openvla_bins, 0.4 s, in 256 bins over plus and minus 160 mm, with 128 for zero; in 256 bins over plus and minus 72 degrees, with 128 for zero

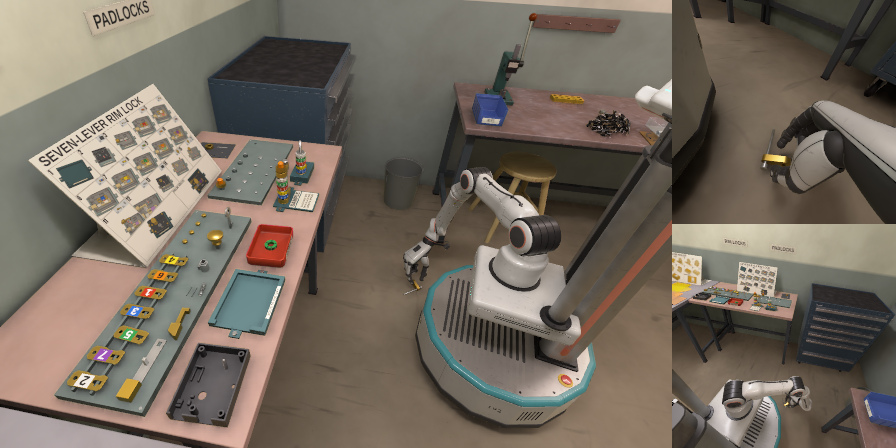R 416 283 1829, 11 92 38, -96 19 -18, 16, tips 21 40 177, 29 96 179, 0 59 102, -16 57 94, -31 56 85. Base. Camera 1443, 3 -76 -65

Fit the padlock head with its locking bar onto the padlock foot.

128 140 137 126 127 133 29 128 128 128 128 128 128 128 128 128 128 128 128 128 128 128 128 128 128
